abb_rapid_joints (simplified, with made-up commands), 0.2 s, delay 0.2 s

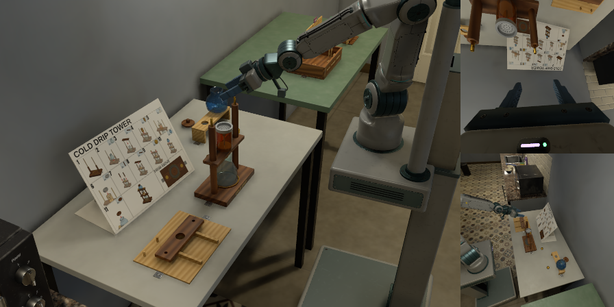R joints -122 21 -95 129 14 0 12, 500 244 425, 80 16 -57, -18 98 1, 66. Torso joints 597. Base. Camera -68 1550 1167, 33 -76 -56, -92 -39 -1
MoveAbsJ [-121.6,21.0,-94.9,129.2,14.4,0.5,12.1], v10, fine, tool0;
g_MoveTo 65.8;
Set_torso [596.9];
Set_base [0.0,0.0,0.0];

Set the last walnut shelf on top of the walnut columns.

MoveAbsJ [-117.8,23.3,-90.9,126.8,13.2,2.6,10.9], v80, fine, tool0;
Set_base [-0.3,0.0,0.0];
